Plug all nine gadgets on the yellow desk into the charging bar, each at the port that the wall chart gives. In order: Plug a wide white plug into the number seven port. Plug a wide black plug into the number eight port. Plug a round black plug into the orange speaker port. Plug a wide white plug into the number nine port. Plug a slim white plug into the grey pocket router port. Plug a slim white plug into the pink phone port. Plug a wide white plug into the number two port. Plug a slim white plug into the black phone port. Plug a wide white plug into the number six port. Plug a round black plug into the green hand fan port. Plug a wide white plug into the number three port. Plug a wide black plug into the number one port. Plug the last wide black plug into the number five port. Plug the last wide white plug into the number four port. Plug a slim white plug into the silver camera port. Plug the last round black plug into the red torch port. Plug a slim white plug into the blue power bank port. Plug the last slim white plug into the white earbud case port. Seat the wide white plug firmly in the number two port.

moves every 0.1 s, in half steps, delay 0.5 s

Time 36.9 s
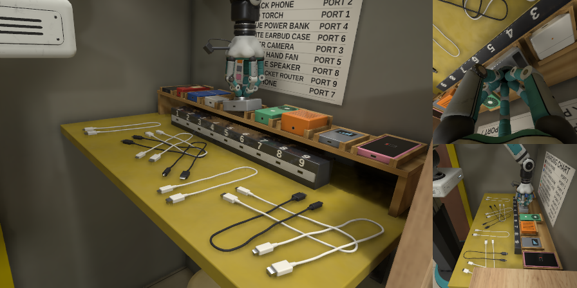C520 R521536461504600498576498565008t500485643i510496641m506509641r493507641l484495644e463406411

R496490496t500499500i501500500m501501500r499501500
R493482493t500498500i502499500m501502500r499502500l498500500
R484476484t500497500i503499500m502502500r498503500l498499500
R475472475r499502500
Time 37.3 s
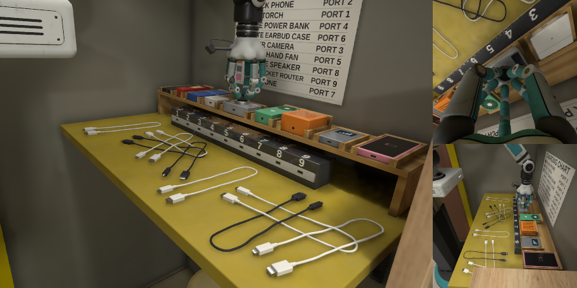C520 R521537461503600500576498565026t500479647i520494646m512517647r488517646l479493647e463406410

R462480459m501501500l498499500
R450490446l499500500
R441498439
R435502434
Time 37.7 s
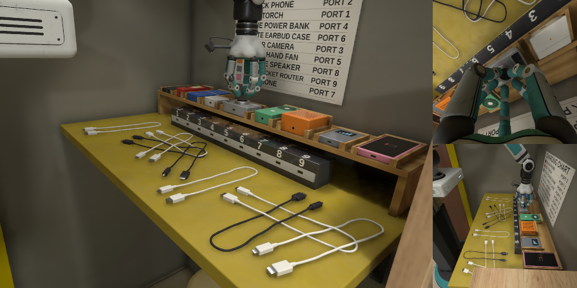C520 R520535460503600500576498565029t500478646i521493646m513518647r487518646l479493646e461403409

R435504432
R437504434
R439504437
R442502441
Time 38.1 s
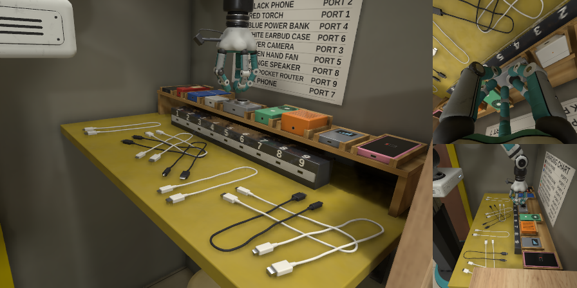C520 R511531451503600500576498565032t500476646i523493646m514519647r486519646l477492646e455395402

R455502455
R471500469
R488500483
R497500494
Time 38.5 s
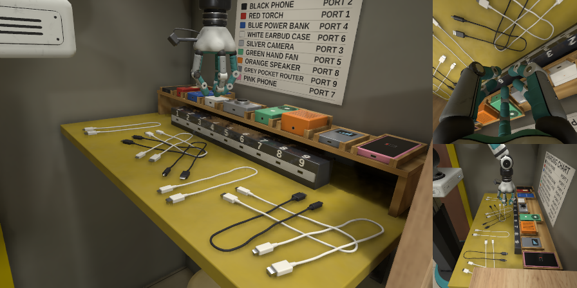C520 R497533437503600500576498565032t500476646i523493646m514519647r486519646l477493646e448388395

hold
hold
hold
R498490496e500492500
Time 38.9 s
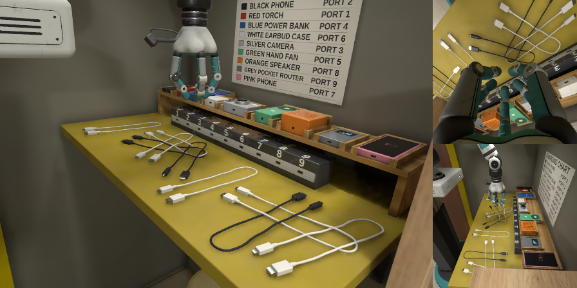C520 R488533429503600500576498565032t500476646i523493646m514519647r486519646l477493646e444385392

R498478496e500480500
R498464498e500466500
R500454498e498458498
R500444498e493454493
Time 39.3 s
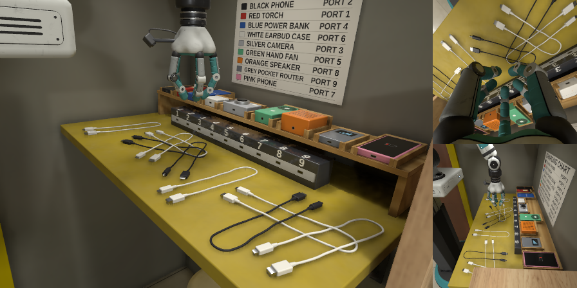C520 R488533429503600500576498565032t500476646i523493646m514519647r486519646l477493646e444385392

R498450496e494456495
R498458496e500460500
R500462498e504462502
R500460498e502460502
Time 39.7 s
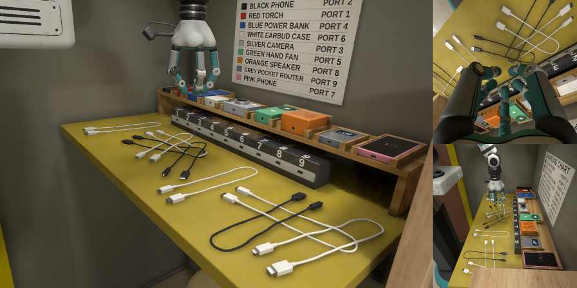C520 R488527429503600500576498565032t500476646i523493646m514519647r486519646l477493646e444378392

R500458498e500458500
R500458496e500460500
R498458496e500460500
R498458498e500458500
